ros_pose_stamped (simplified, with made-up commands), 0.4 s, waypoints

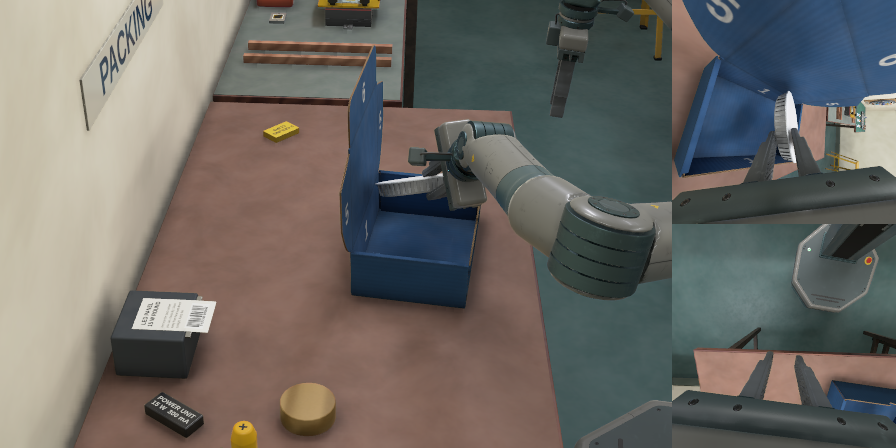R 395 -278 162, 8 0 -100, -2 100 0, 40. L 587 75 168, 35 -67 -66, 30 -58 76, 28. Base. Camera 438 1560 1041, 17 -82 -54, -98 -21 0
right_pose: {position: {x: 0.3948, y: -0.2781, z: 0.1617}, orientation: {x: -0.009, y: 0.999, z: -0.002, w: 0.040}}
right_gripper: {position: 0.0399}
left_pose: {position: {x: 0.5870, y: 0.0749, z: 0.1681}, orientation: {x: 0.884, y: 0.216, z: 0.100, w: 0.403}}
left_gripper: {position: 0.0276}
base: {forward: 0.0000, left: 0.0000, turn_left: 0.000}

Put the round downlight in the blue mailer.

right_pose: {position: {x: 0.3947, y: -0.2785, z: 0.1613}, orientation: {x: -0.009, y: 0.999, z: -0.001, w: 0.040}}
left_pose: {position: {x: 0.5998, y: 0.0366, z: 0.1069}, orientation: {x: 0.891, y: 0.203, z: 0.090, w: 0.395}}
left_gripper: {position: 0.0178}
